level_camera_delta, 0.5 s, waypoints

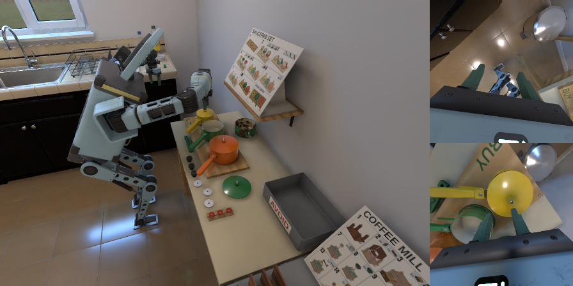R -64 690 1278, 2 100 0, 24 0 97, 42. L -460 667 1608, -1 100 0, 86 1 -50, 70. Base. Camera 1602, -1 62 79, 100 1 0

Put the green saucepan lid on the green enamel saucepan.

R555482314500517501501 L500500499500500500500 B500500500
